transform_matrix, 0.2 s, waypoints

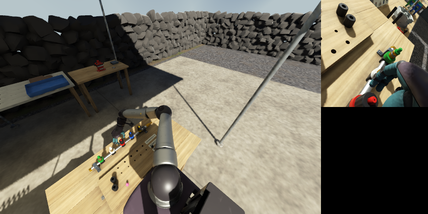R 566 -22 82, -1 -2 -100, -19 98 -1, 49, tips 14 14 124, 23 78 125, 6 79 126, -10 41 63, -22 39 57. Base. Camera 0 92 889, 51 -53 -68, -72 -69 0
matrix: -0.982 -0.190 -0.011 0.566 -0.190 0.982 -0.017 -0.022 0.014 -0.014 -1.000 0.082; gripper: 0.049; thumb: 0.014 0.014 0.124; index: 0.023 0.078 0.125; middle: 0.006 0.079 0.126; ring: -0.010 0.041 0.063; little: -0.022 0.039 0.057
base: 0.000 0.000 0.000

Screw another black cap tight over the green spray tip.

matrix: -0.755 -0.656 -0.009 0.558 -0.656 0.755 -0.015 -0.014 0.017 -0.005 -1.000 0.101; gripper: 0.048; thumb: 0.015 0.015 0.124; middle: 0.007 0.078 0.126; ring: -0.010 0.041 0.064; little: -0.022 0.039 0.058
